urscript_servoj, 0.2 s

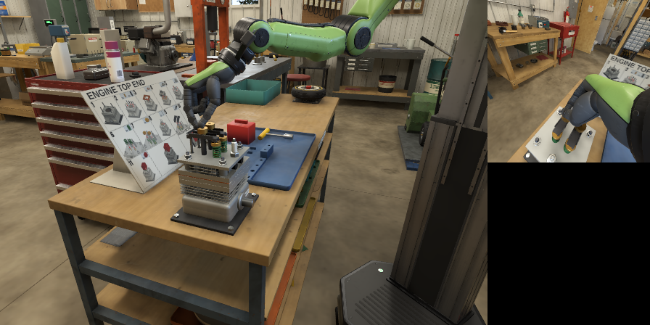R joints 35 7 62 -55 43, 711 -223 1042, 24 30 -92, 80 -61 0, 0, tips 21 45 121, 17 56 124, 7 44 69, -10 41 61. Torso joints 924. Base. Camera 969 365 1240, -48 -77 -42, -85 53 -1
servoj([0.6187, 0.1227, 1.0766, -0.9577, 0.7526])
rq_move(255)
set_thumb([0.021, 0.045, 0.121])
set_index([0.017, 0.056, 0.124])
set_middle([0.007, 0.044, 0.069])
set_ring([-0.010, 0.041, 0.061])
set_torso([0.924])
set_base([0.000, 0.000, 0.0000])

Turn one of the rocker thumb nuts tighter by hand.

servoj([0.6230, 0.1225, 1.0950, -0.9983, 0.7284])
rq_move(205)
set_thumb([0.015, 0.022, 0.125])
set_index([0.015, 0.071, 0.126])
set_middle([0.006, 0.044, 0.072])
set_ring([-0.010, 0.041, 0.064])
